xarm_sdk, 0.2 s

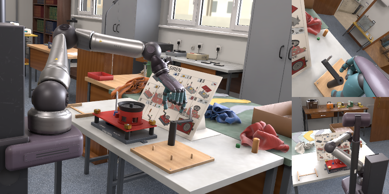R 522 -105 138, 0 0 -100, 33 -95 0, 34, tips 15 13 124, 15 80 125, 6 44 74, -10 40 66, -22 39 60. Base. Camera -405 -1067 489, 61 75 -23, 78 -61 8
arm.set_servo_cartesian([521.7, -104.5, 138.3, -179.8, 0.1, 19.0])
arm.set_gripper_position(299)
arm.move_thumb(14.7, 13.3, 124.2)
arm.move_index(15.3, 80.4, 125.1)
arm.move_middle(6.5, 43.9, 73.8)
arm.move_ring(-9.8, 40.0, 65.9)
arm.move_little(-21.6, 38.8, 59.8)
base.move(0.0, 0.0, 0.0)

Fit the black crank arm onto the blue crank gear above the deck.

arm.set_servo_cartesian([522.6, -123.4, 130.7, -179.8, 0.1, 7.5])
arm.set_gripper_position(304)
arm.move_thumb(14.1, 13.0, 125.0)
arm.move_index(15.4, 80.2, 125.1)
arm.move_middle(6.5, 43.9, 74.0)
arm.move_ring(-9.8, 40.0, 65.7)
arm.move_little(-21.2, 39.2, 59.4)
base.move(0.0, 0.1, 0.0)
